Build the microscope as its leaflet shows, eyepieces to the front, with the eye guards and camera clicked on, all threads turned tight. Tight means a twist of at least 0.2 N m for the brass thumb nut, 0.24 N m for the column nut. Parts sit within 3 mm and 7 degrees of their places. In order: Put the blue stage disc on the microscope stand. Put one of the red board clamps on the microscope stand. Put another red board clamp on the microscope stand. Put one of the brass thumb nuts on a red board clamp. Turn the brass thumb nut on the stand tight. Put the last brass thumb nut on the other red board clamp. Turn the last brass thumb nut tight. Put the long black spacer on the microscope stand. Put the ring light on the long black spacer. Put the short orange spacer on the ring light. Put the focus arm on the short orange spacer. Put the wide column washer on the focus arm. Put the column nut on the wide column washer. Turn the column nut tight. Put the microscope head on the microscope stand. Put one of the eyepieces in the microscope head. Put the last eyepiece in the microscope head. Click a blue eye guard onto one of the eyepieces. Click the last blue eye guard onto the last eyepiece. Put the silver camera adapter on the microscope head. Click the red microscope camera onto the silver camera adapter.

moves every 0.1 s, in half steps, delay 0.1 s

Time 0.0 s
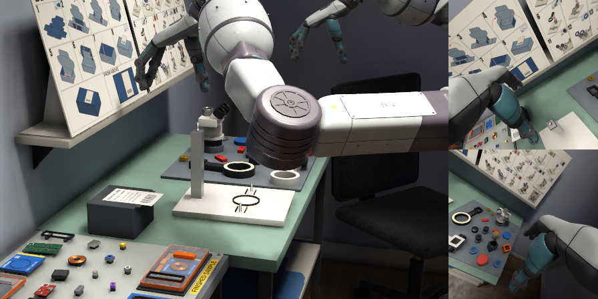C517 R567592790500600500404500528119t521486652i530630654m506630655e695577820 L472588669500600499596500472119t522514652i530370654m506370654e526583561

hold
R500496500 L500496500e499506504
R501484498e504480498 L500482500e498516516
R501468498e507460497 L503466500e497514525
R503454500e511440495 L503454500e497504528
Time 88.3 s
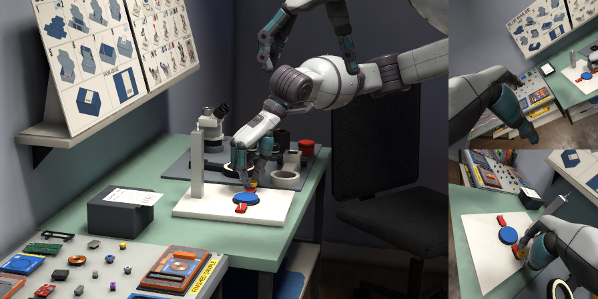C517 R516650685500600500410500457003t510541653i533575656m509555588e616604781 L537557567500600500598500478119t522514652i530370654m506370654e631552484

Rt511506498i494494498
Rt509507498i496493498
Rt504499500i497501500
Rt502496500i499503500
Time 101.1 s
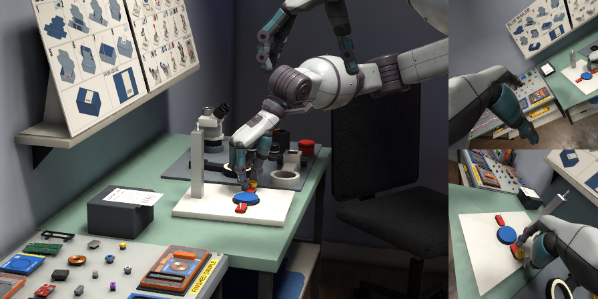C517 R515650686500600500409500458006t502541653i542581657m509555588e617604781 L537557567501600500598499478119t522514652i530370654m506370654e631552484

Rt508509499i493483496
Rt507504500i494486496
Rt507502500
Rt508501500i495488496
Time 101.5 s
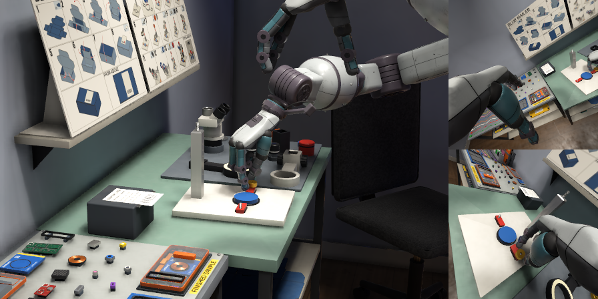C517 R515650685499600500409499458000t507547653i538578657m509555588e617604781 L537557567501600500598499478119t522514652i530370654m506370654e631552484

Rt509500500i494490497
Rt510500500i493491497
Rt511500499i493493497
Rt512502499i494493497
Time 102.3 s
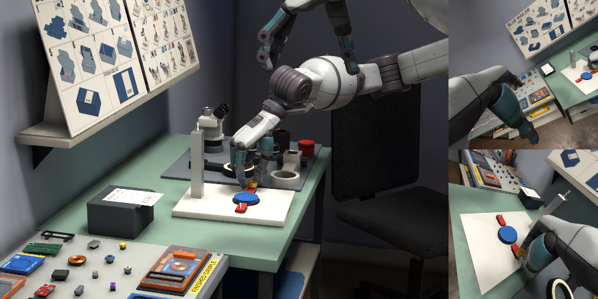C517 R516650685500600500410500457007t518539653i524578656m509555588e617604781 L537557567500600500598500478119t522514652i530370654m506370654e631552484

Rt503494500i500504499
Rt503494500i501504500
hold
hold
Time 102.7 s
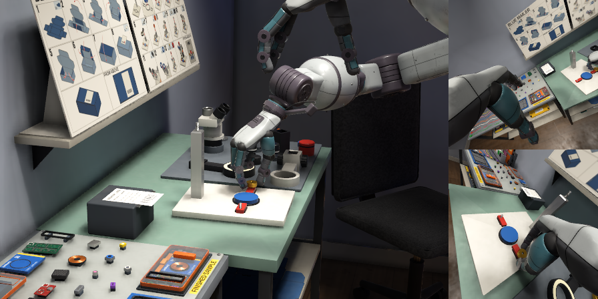C517 R516650684500600500410500457014t521533653i524582655m509555588e617604781 L538557567500600500598500478119t522514652i530370654m506370654e632552484

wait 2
Ri499500500m500500501
Ri498501499m500500505
Ri499501499
Rm500500503
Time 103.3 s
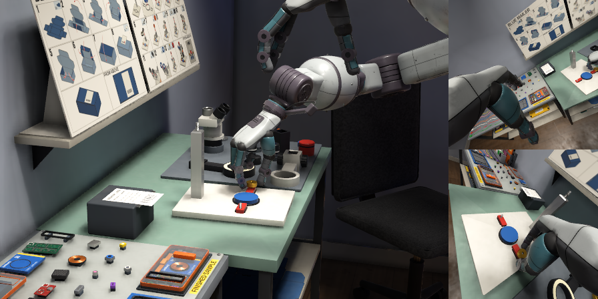C517 R516650685500600500410500457015t521533653i523583655m509555591e617604781 L538557567500600500598500478119t522514652i530370654m506370654e631552484

R500502500t501498500i500502500
hold
R500502500
R500502500
hold
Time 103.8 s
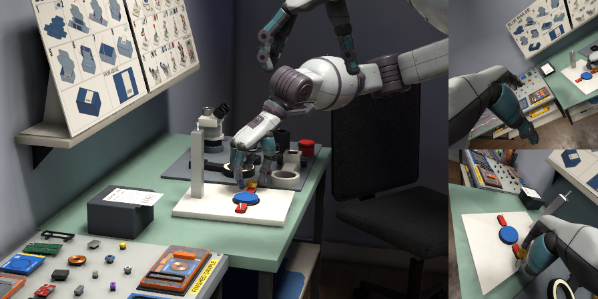C517 R516651685500600500410500457018t522531653i523585655m509555593e617604781 L538557567500600500598500478119t522514652i530370654m506370654e631552484

R500502500
R500502500
hold
R500502500
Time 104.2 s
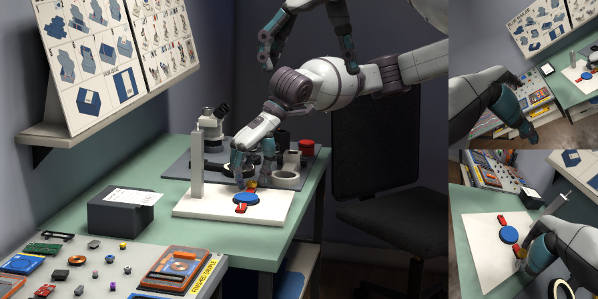C517 R516651685500600500410500457018t522531653i523585655m509555593e617605781 L538557567500600500598500478119t522514652i530370654m506370654e631552484

hold
R500502500
R500502500
hold
R500502500
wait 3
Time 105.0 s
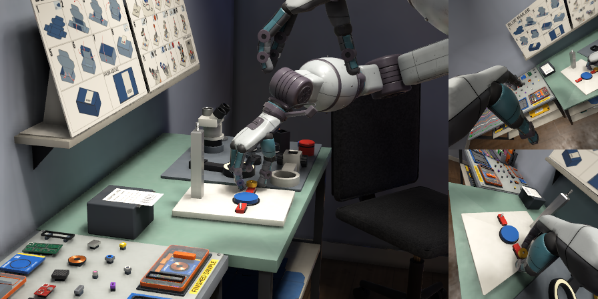C517 R516652685500600500410500457018t522531653i523585655m509555593e617605781 L538557567500600500598500478119t522514652i530370654m506370654e631552484

hold
R500498500
R500496500
R500494500
hold
R500496500
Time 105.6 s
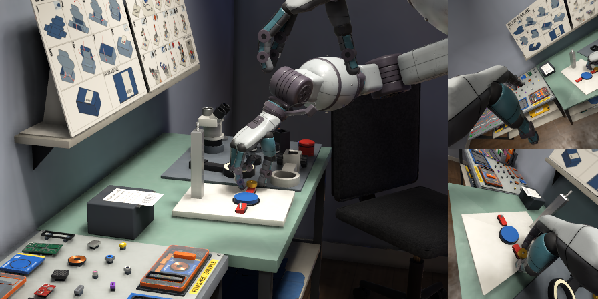C517 R516651684500600500410500457018t522531653i523585655m509555593e617605781 L538557567500600500598500478119t522514652i530370654m506370654e631552484

hold
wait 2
Rt500501500i500499500
Rt500504500i500496500
hold
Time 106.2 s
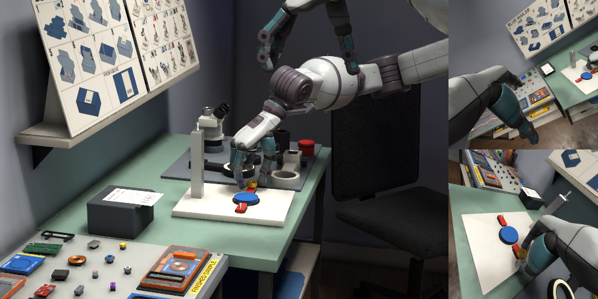C517 R516651685500600500410500457018t522531653i523584655m509555593e617604781 L538557567500600500598500478119t522514652i530370654m506370654e631552484

Rt499504500i500496500
Rt500503500i501496500
Rt500503500i501496500
Rt500503500i500501500
Rt500502499i500497499
Rt501506498i501493498m500500497
Rt501509497i502489497m500499496
Rt501508498m500499496
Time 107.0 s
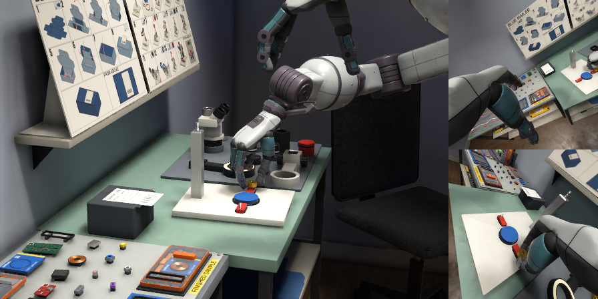C517 R516651685500600500410500457010t522537653i523579655m509555592e617604781 L538557567500600500598500478119t522514652i530370654m506370654e631552484

Rm500500496
Ri501491498m500500496
Rm500500496
Rm500500496
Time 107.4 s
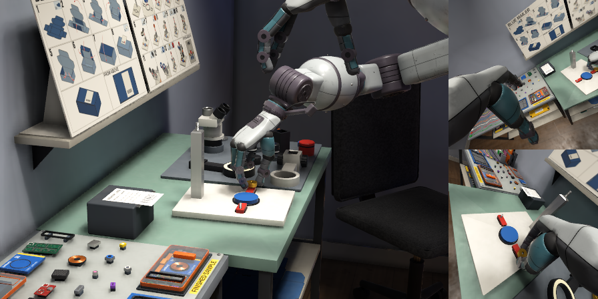C517 R516651685500600500410500457009t522537652i524579654m509554586e617604781 L537557567500600500598500478119t522514652i530370654m506370654e631552484

hold
Rm500500496
hold
hold
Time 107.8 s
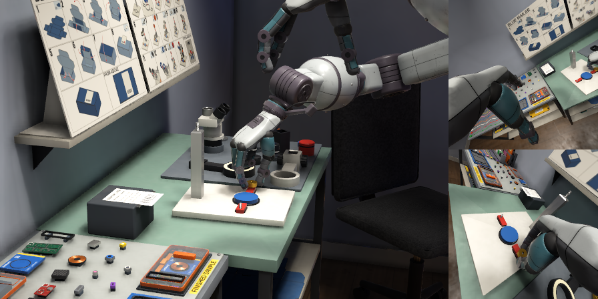C517 R516651684500600500410500457009t522537652i524578655m509554582e617604781 L537557567500600500598500478119t522514652i530370654m506370654e631552484

Rm500501498
hold
hold
R500500500500508500500
R500500500500520500500
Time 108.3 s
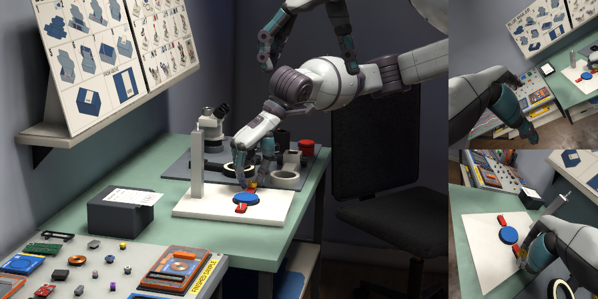C517 R516651685500600500410500457009t522537652i524578655m509555579e617604781 L537557567500600500598500478119t522514652i530370654m506370654e631552484

R500500500500528500500
R500498500500532500500
R500498500502534501500
R500500500502534501500
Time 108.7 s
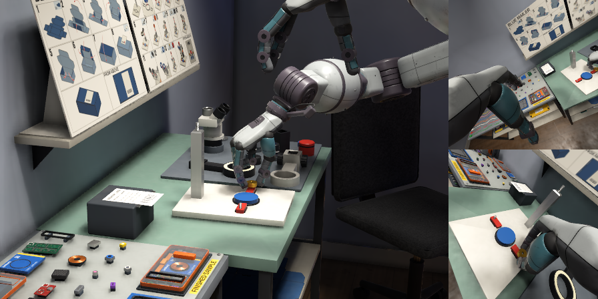C517 R516651685500600499403500476009t521537652i524578655m509555579e616607779 L538557567500600500598500478119t522514652i530370654m506370654e631552484

R500500500500532500500t502509498m500501500
R500498500501532498500
R500498500503532500500
R498498499502532501500
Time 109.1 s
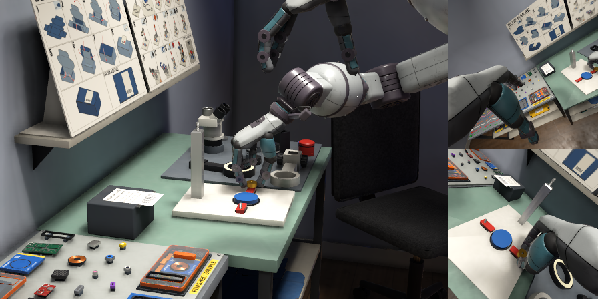C517 R516651685500600499400500499009t521537652i524578655m509556578e615611775 L538557567500600500598500478119t522514652i530370654m506370654e631552484

R498498499502534501500
R498498499500534500500
R501500498501532498500
R501500498501532498500
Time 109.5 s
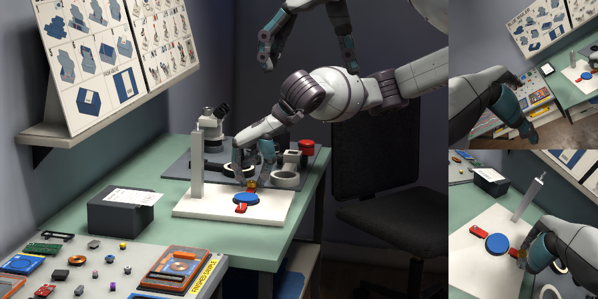C517 R516651685500600499403500523010t521536653i524577654m509556578e613614770 L538557567500600500598500478119t522514652i530370654m506370654e631552484

R500498497502532501500
R500498500502532501500
R500498500503532500500
R498498499501534498500
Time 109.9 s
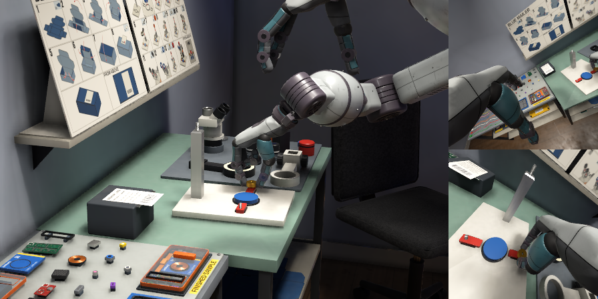C517 R517651685500600499409500541010t520536653i524577654m509556578e610617764 L537557567500600500598500478119t522514652i530370654m506370654e631552484

R500500497500526500500
R500500500500514500500
R500498500
Rt504510498
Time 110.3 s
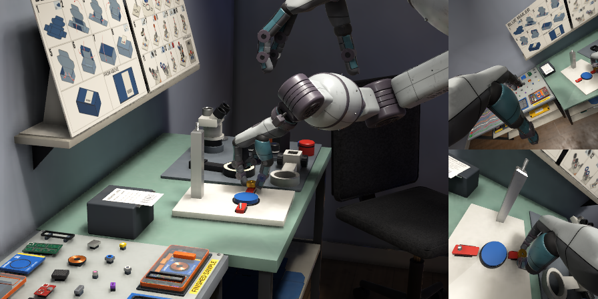C517 R517651685500600499418500557010t520536653i524577654m509556578e608619759 L537557567500600500598500478119t522514652i530370654m506370654e631552484

hold
R500500500500508500500
R500500500500524500500
R498498499501536498500
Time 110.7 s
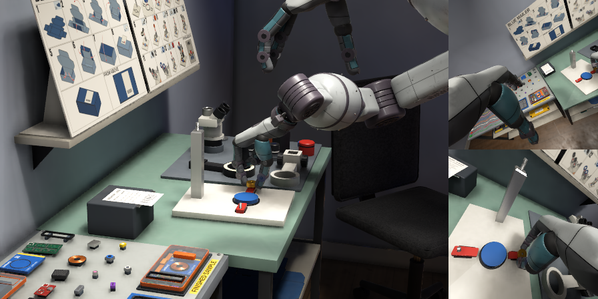C517 R517651685500600499420500560010t521537653i524577654m509556578e608620758 L538557567500600500598500478119t522514652i530370654m506370654e631552484

R500498497501540498500
R500500500500500500500
hold
R500500503
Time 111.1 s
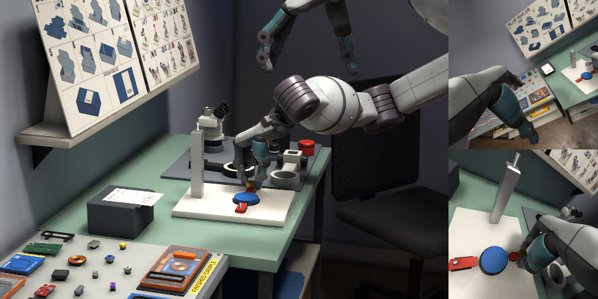C517 R517651685500600499427501569009t523537653i524578654m509556578e606622752 L537557567500600500598499478119t522514652i530370654m506370654e631552484

hold
hold
Rt500509498
Rt500504499i500496499
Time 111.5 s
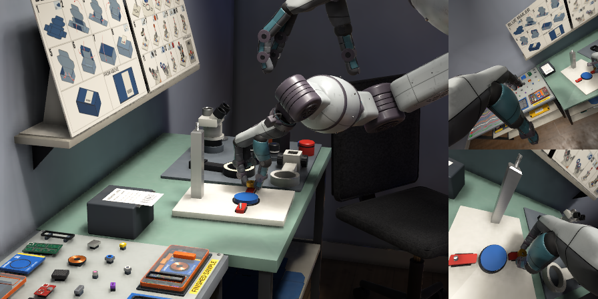C517 R517651684500600499427501568009t523537653i524578655m509556578e607622754 L538557567500600500598500478119t522514652i530370654m506370654e631552484

Rt501500500i501500500
Rt500499500i500501500
Ri500501500
Rt500499500
Ri500502500
Rt500496500i499504500
hold
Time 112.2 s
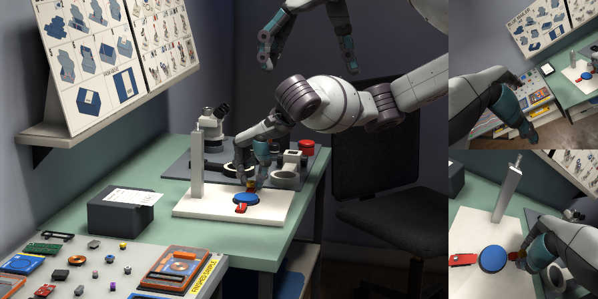C517 R517651685500600499427501568013t523534653i524580655m509556579e607622754 L538557567500600500598500478119t522514652i530370654m506370654e631552484

Ri499503500m500499503
Rt500499500i500502500m500498508
Rt499500500i500502500m500498509
Rm499499509
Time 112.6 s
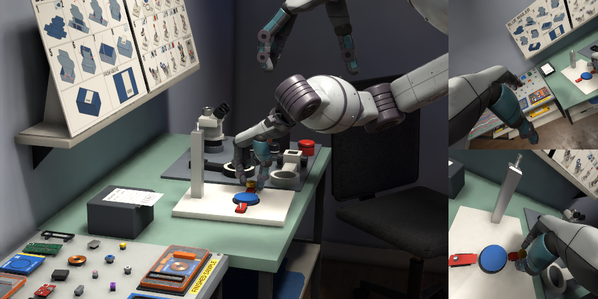C517 R517651685500600499427501568018t523531653i523584655m509555582e607622754 L538557567500600500598500478119t522514652i530370654m506370654e631552484

Rt499500500m500500503
Rm500500503
Rm500500503
hold
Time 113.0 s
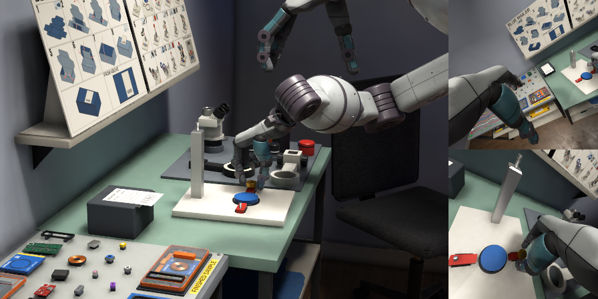C517 R517651685500600499427501568018t522531653i523585655m509554590e607622754 L538557567500600500598500478119t522514652i530370654m506370654e631552484

Rm500501502
R500500500500486500500
R500500500500464500500
R500500500500450500500
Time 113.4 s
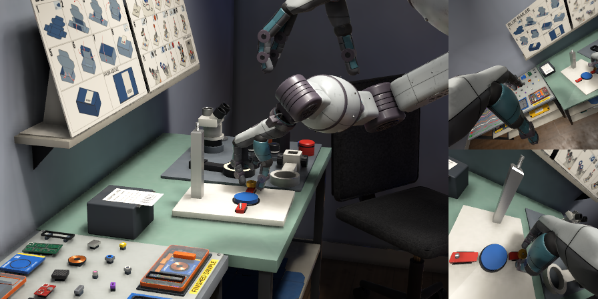C517 R517651684500600499422501563018t522531653i523585655m509554593e607621755 L537557567500600500598500478119t522514652i530370654m506370654e631552484

R500500500500444500500
R502500501500442500500
R502500501497442500500
R502500501497444500500
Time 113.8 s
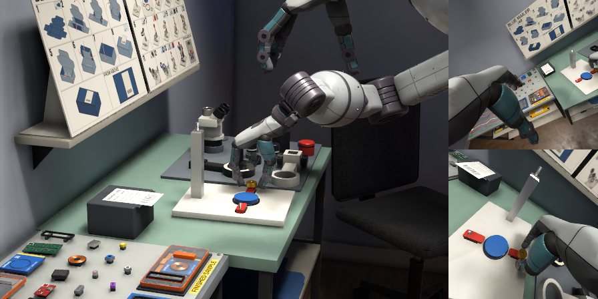C517 R517651684501600501404500529018t522531653i523585655m509554593e612618764 L538557567500600500598500478119t522514652i530370654m506370654e632552484

R500498500497442500500
R500498500497440500500
R499500502498440499500
R500502500498442499500
